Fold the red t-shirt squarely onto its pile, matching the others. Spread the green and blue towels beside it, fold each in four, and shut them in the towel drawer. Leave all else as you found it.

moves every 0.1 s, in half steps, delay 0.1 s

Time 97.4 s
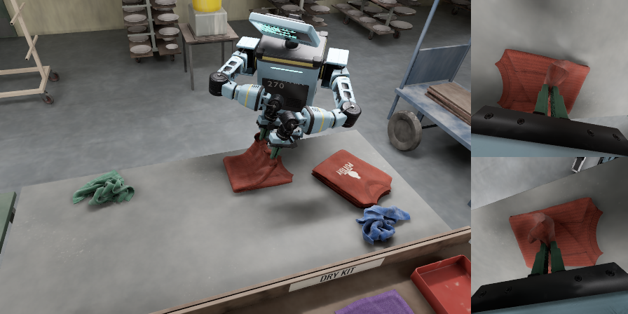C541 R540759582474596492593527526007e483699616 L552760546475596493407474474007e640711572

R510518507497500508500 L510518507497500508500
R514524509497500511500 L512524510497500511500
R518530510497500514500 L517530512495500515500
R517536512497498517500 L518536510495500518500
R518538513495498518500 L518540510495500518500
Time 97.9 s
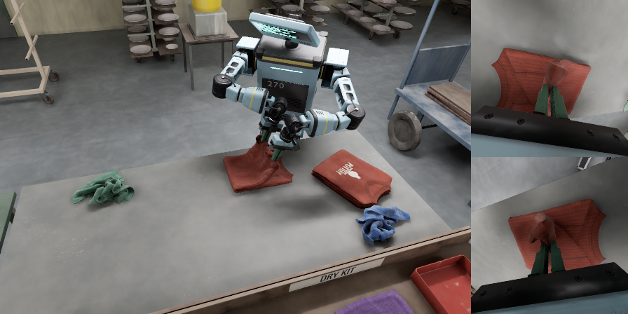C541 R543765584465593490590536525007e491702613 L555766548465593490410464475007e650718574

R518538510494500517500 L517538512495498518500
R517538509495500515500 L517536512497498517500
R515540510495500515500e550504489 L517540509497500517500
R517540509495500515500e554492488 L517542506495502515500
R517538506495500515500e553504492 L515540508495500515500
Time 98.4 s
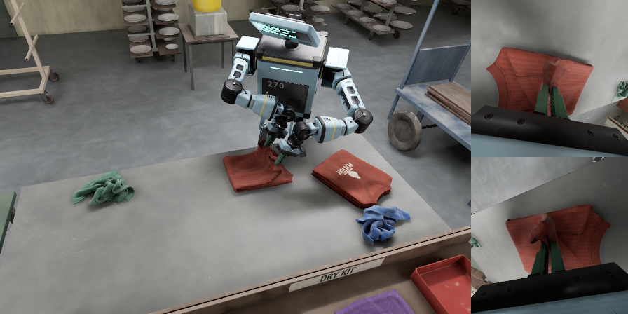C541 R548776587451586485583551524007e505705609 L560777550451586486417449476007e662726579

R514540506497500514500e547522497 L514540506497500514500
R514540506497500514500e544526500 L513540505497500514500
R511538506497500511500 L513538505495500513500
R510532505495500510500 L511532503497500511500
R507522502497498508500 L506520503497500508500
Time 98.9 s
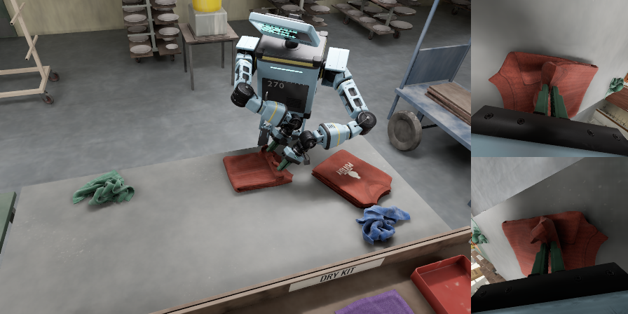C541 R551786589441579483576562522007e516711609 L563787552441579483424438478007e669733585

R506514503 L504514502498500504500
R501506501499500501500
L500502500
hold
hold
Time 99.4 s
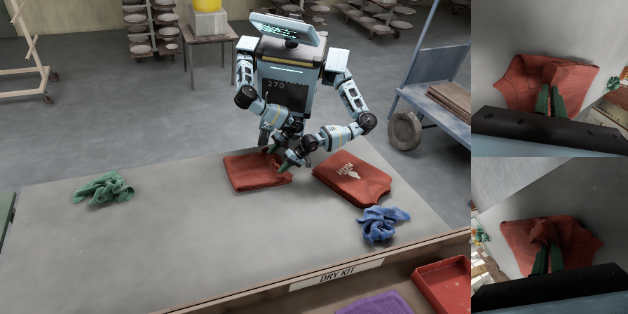C541 R552789589438577482574564521007e518713609 L564790552439577482426436478007e670734586

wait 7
R501498499501500501505 L500500500499500501505
R503498500501500501508 L503498500499500501508
R508496503500500500500 L508496503
R513492505 L513492505500500500503
R525490506500500500503 L525490506
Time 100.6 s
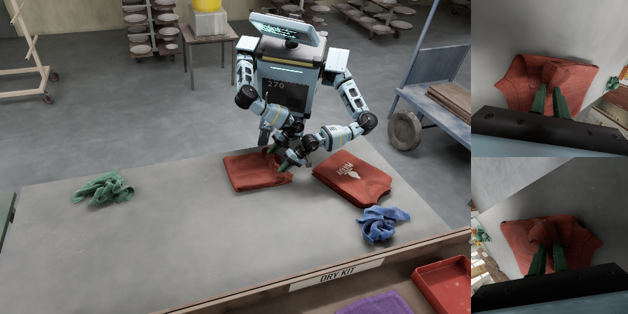C541 R553788589438577482573564522015e519713609 L565789553438576482426436479018e672733587

R541488511500500500509 L542488510500500500506
R548484513500500497500 L548484513501500499500
R541476511502500493507 L541478511503500494507
R529468508503500489500 L527468508503500489500
R520458506505500485508e487472493 L518458505505500485508
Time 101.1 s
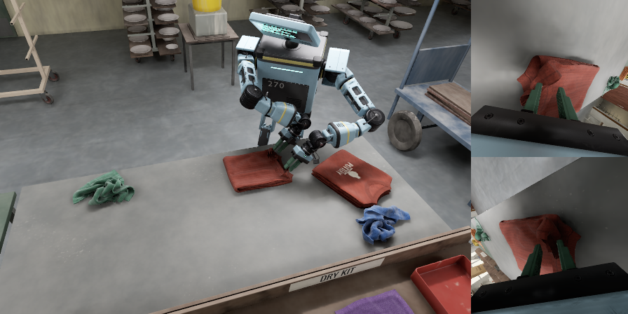C541 R564783592441579482576562522031e525711609 L576785555441579482425438478031e681728589

R511452503505500485500 L513452505506500483500
R508450500505500485507 L510450502506500483507
R506452500505500482500e466466496 L504450502505500482500
R499456499506500480507e462456497 L500456500506500480507
R492458497508500479500e453458500 L490458498508500479500
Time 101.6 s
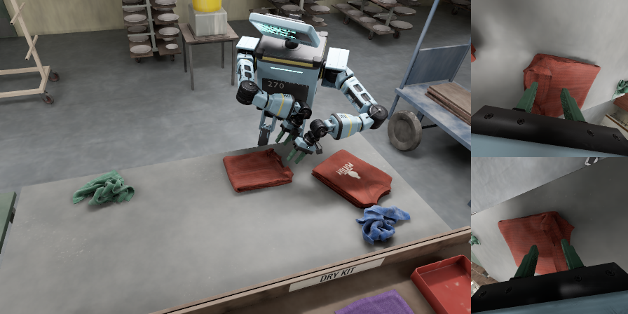C541 R566770593455588486584548525052e516702608 L578771556454588486416452475052e677720583

R485460495508500479507e443470504 L482460492506500478507
R475462494506500480500 L473460492506500478500
R466462490506502480506 L466458490506500480507
R462464489506502480500 L462462489506500480500
R459466486505500482506 L459464486505500482505
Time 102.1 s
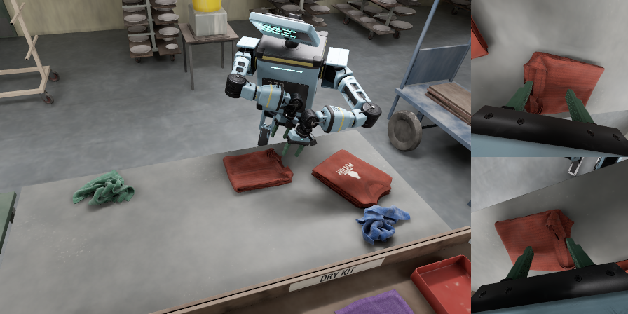C541 R560759591473596492592528527066e498696610 L572760554473596492408471473067e660712575

R458470487506500483500 L457468486503500483500
R457472486505500485504 L455470487505500485504e424466484
R458474487503500486500 L458472487505500485500
R462478489503500489500 L461474487505500487500
R471486492503500492500 L469482491503500492500
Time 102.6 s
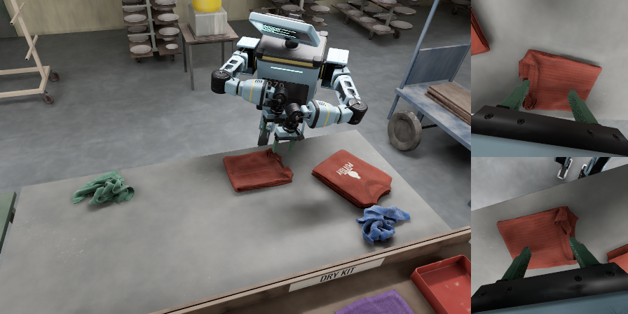C541 R549751588488599496595513528076e482694616 L560752551488599497405488472076e640704571

R480492494503500494500 L482490492500500494500
R490496495 L492496497
R497498500 L496498498
hold
R500500500
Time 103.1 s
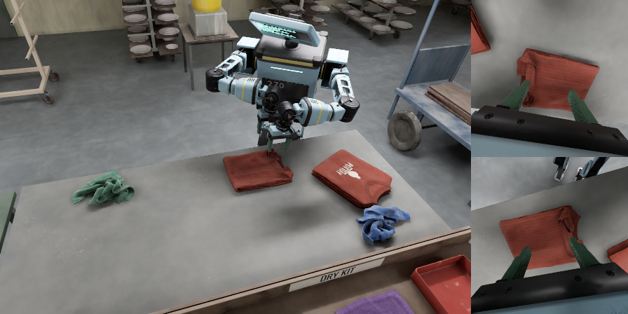C541 R545750587492600498596509528076e479695618 L556749549492600498404491472076e635703571

hold
R500502500 L500504500
R500506500500500500494 L500508500500500500494
R499514501500500497500 L500516500501500499500
R497522503500500497488 L499524499500500497484
R496534504502500496500 L497534500502500496500
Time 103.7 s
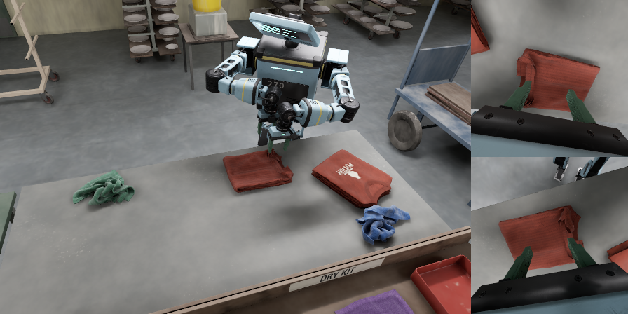C541 R545752587493600498596508528063e478696619 L556752549492600498404492472063e635704571

R496542504502500496491 L497544500502500496491
R496548504502500496500e490522507 L497550500502500496500
R496548504502500496490 L499550499502500496490
R496548504502500496500 L499550499500500494500
R496550504500500494490 L499552501500500494490
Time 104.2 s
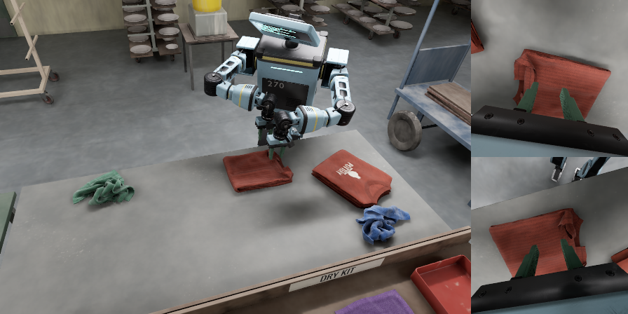C541 R544764588496600499596504528041e476704620 L556764549496600499404496472041e631711572

R496550504500500494500 L497550500502500496500
R498548504502500496491 L499550499502500496491
R499548501502500496500 L500552500502500496500
R499550501502500496491 L501552501502500496492e486516505
R499550501502500496500 L500550500500500494500
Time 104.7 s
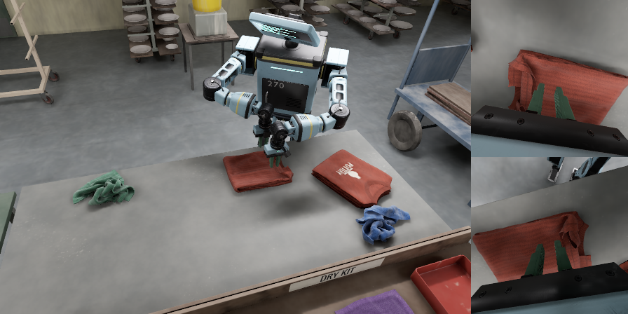C541 R543777589501600500596499528015e475712623 L555779549501600501404501472015e627716574

R500550503500500494500 L500550500500500494500
R500550503 L500552500
R500552500501500499500e504522502 L501550499
R501546499 L500544500
R501536501 L500536500
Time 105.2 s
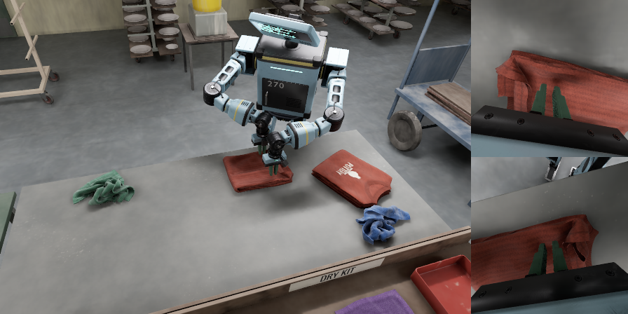C541 R543792589504600502596496528013e475719624 L555793549504600501404504472014e624723576

R500524500 L500524500
R500516500 L500518500
R500510500
L500504500
hold
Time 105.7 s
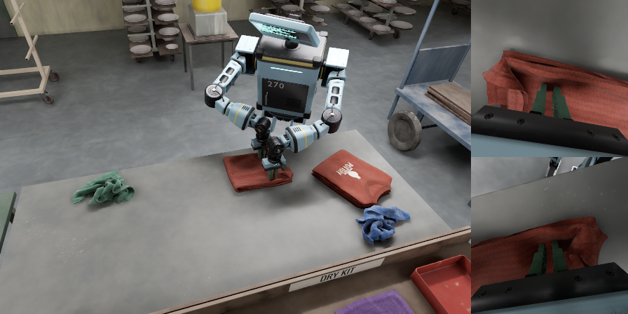C541 R543796589504600501596496528013e476721624 L555797549504600501404504472013e623725577

hold
R500502500500500500504
R501502501 L503502500500500500503
R504502502500500500511 L504502502500500500511
R507502502 L507502502
R507502502500500500507 L508504503501500499507
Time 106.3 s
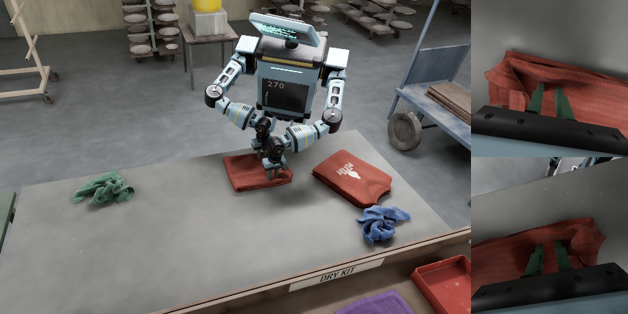C541 R544796589504600501596496528025e477721624 L556797549504600501404504472024e624725577

R508502503 L510504502
R508504503501500499508 L510502502500500500508
R508504503 L511502503
R507502502500500500508 L508504503500500500508
R508502503 L508504503
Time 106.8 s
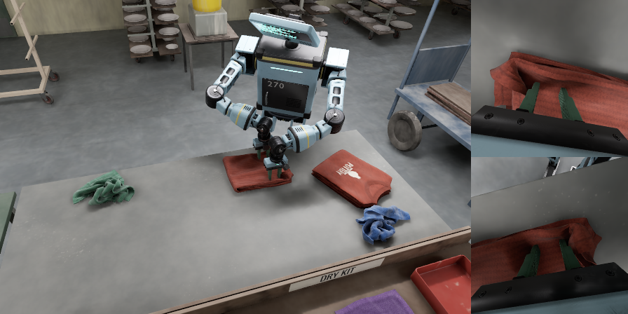C541 R546796590504600501596496528046e478722623 L558797550504600501404504472045e627725577

R508504503500500500507 L508502503501500499507
R510504505 L511504503
R508502503501500499508 L510504502501500499508
R508502503 L510504502
R508504503500500500507 L508502503499500499508
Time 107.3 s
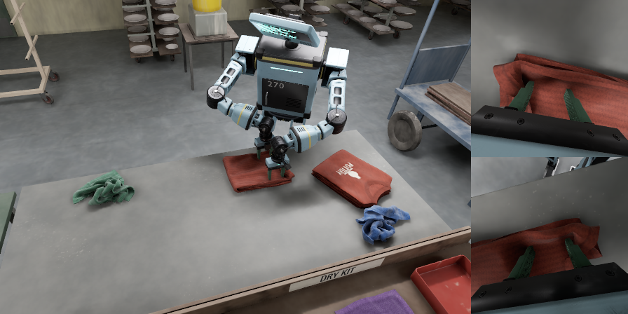C541 R548796590504600501596496528062e479722623 L560797550504600502404504472061e629725576

R508504503 L511504503
R508504503501500499508 L511504503501500499507
R508502503501500499500 L511504503
R508502503500500500507 L508504503501500499508
R508504503 L510504505
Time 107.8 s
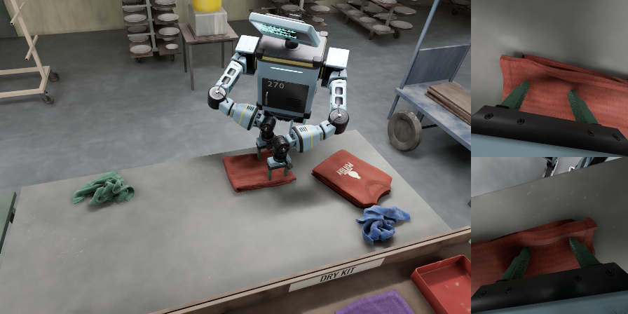C541 R550796591504600501596496528083e481723622 L562797551504600501404504472083e632725576

R508504503501500499508 L511504503500500500507
R510502505 L511504503
R508504503501500499507 L508502503500500497508
R508504503 L510502502
R508504503501500499507 L510504502501500499507
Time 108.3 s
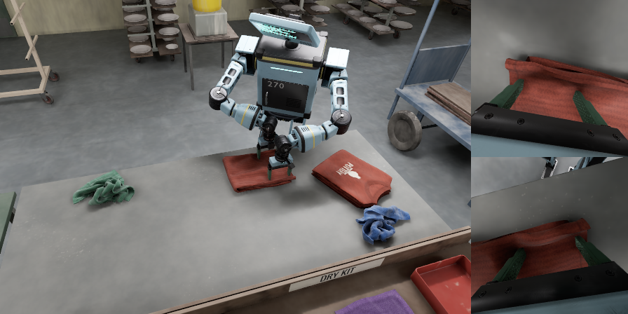C541 R552796592503600501596497528099e482723621 L565797552504600501404504472099e634725576

R510504505 L511504503
R508504503500500497504 L510504505501500499504
R508502503 L508504503
L507504502
R504504502
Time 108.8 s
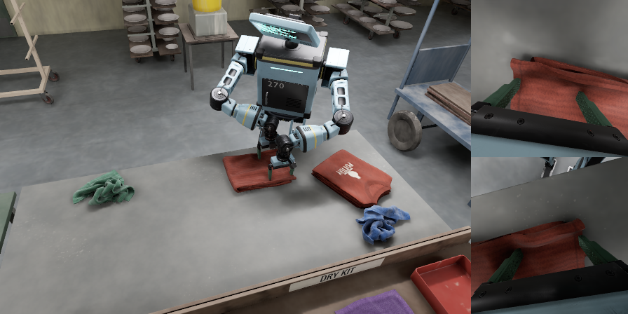C541 R554796592503600501596497528110e483723621 L566797552503600501404503472110e637725576

hold
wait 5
R503502503 L504502502
R501496501 L504496502e497490497
R503486500 L503486500
R503468500 L501468501
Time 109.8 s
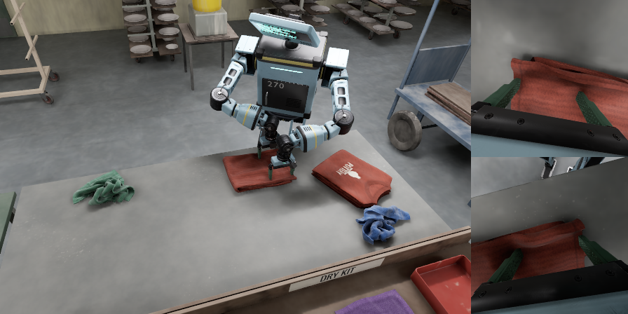C541 R554795592503600501596497528110e483723621 L567796552503600501404504472110e637724575

R500450500501502499490e490470495 L500450500500500497490
R499438499502504493488e482464498 L499436499502502493487
R500432497503506486481 L497432500503506486477
R496434496505508482500 L489432497505508482500
R492436491506508480486 L482432492506508480487
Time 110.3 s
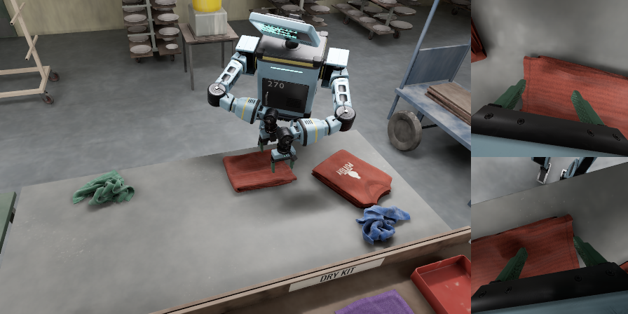C541 R554778592513599502596487524082e477715621 L566779552513599503404513476081e633715573

R490446490506508483500 L480440491505508482500
R490454490503506486496 L480450491503506486496
R493468493503504489500 L485466492503504489500
R496482496502504493500 L490482495502502493500
R497492497 L496492498500502497500
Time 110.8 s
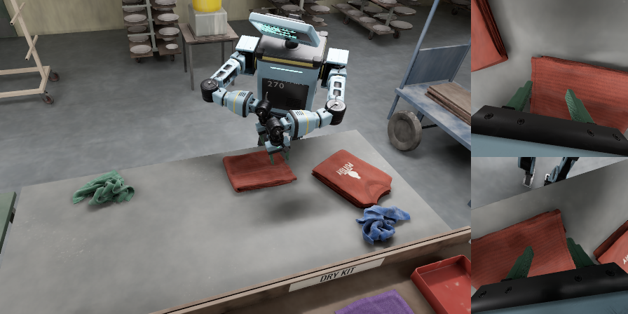C541 R552767590525597505595475519066e471713625 L562767550525597505405525481066e620708574

hold
hold
hold
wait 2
B501499500
B502496501
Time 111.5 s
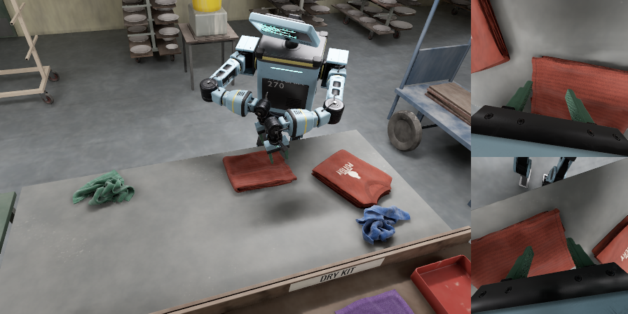C541 R552767590525597504595475518066e471713625 L561767550525597505405526482066e620708574

B504493503
B506489504
B509485506
B511481507
B513478508
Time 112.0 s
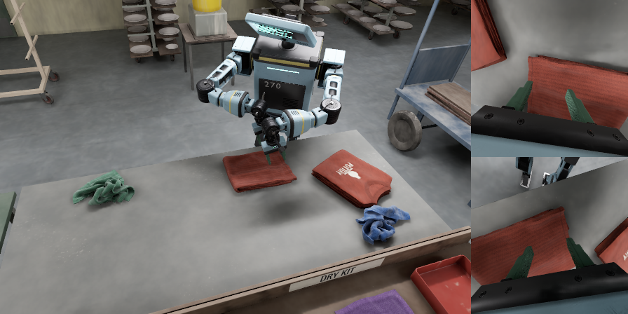C541 R546767587525597505595475520066e465713621 L556767548525597505405525480066e614708573

B514475509
B516473510
B517470511
B519468512
B520466513
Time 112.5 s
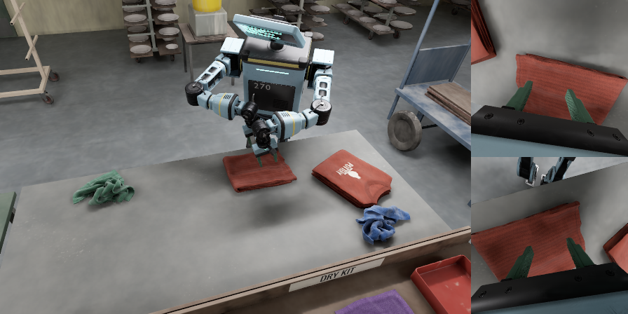C541 R531767581525597506594474524066e450713612 L543767542525597506406526476066e601708570

B521464513
B521463514
B522463514
B522463514
B522462514
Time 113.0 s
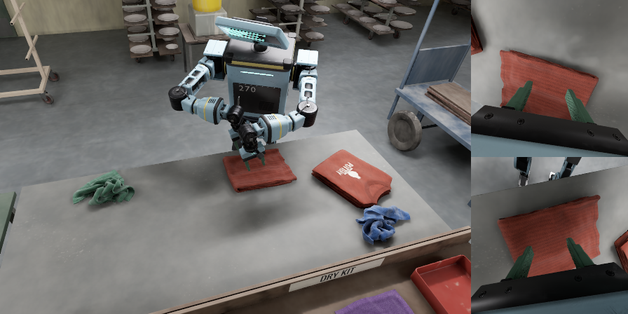C541 R513767573524597507592474529066e431713600 L527767534524597508408526471066e584708565

B521463513
B521464513
B521465513
B520466513
B518468512
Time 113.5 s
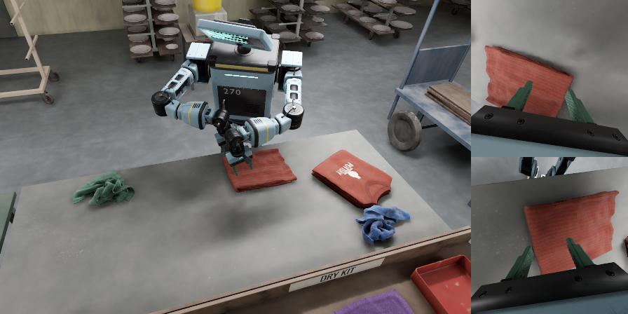C541 R498767565524597508591474533066e413713587 L514767527524597509409526467066e568708560

B517470511
B515474509
B514476509
B512479508
B510483507
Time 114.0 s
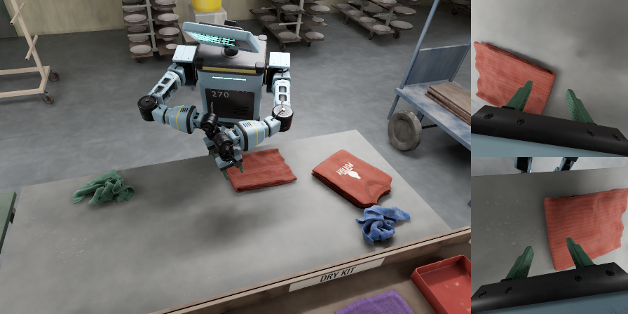C541 R486767557524597509589474537066e400713577 L503767520524597510411526463066e556708556

B508486505
B506490503
B504493502
hold
hold
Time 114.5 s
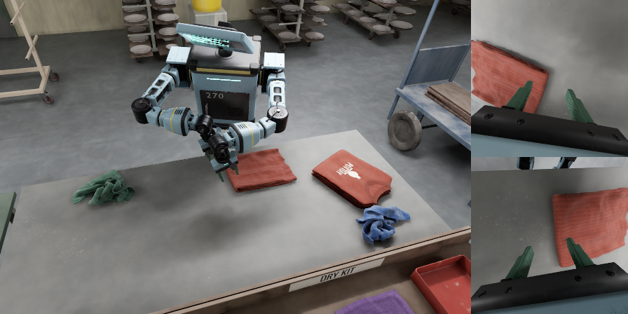C541 R482767555524597510589474537066e396713573 L499767519524597510411526463066e552708554

hold
hold
hold
hold
R500502503501500499500 L500502503501500499500
